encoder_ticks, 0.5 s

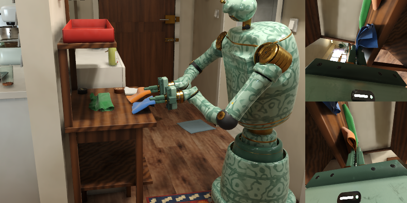R joints 37 54 -60 124 -22 -72 23, 564 -236 833, 100 0 -9, 9 -1 100, 4. L joints 48 2 -76 95 -21 -96 18, 566 -58 832, 100 0 -8, -8 -1 -100, 4. Torso joints 199. Base. Camera 848 1419 1324, -18 -93 -31, -98 19 0
2471,2661,1362,3462,1797,1227,2305,4,2598,2068,1187,3125,1807,951,2256,4,199,0,0,2048

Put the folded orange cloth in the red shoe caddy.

2481,2667,1372,3482,1840,1218,2281,0,2601,2064,1202,3143,1830,943,2229,0,199,0,0,2048
